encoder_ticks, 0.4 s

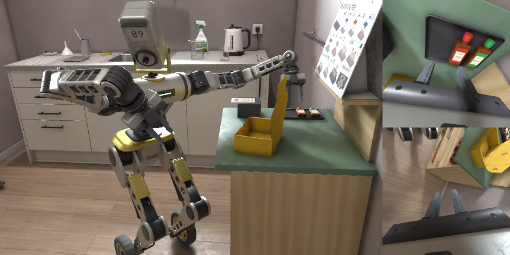R joints 130 45 -122 72 -31 85 21, 499 -221 999, 0 57 -82, 0 82 57, 28. L joints 128 106 -97 80 -86 103 -64, 289 618 882, 35 -20 -91, 64 76 7, 54. Torso joints 236. Base. Camera 1238 -626 1348, -77 52 -37, 57 82 -4
3531,2562,655,2864,1697,3012,2283,28,3501,3257,945,2953,1074,3224,1324,54,236,0,0,2048

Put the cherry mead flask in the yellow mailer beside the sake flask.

3531,2562,655,2863,1697,3012,2283,28,3481,3212,945,2825,1067,3222,1201,54,236,0,0,2048
